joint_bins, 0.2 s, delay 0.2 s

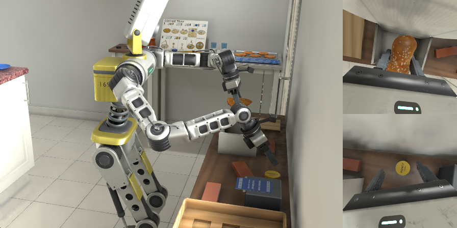R joints 51 46 -37 83 -123 71 5, 614 -321 93, 57 15 -81, 25 -97 0, 86. L joints 88 9 -75 86 -112 98 67, 502 -22 180, 34 -3 -94, -10 -99 0, 48. Torso joints 415. Base. Camera 448 -1672 732, -14 93 -35, 99 15 2

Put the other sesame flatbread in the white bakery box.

128 128 128 128 128 128 128 199 129 123 127 119 128 127 126 110 128 128 128 128
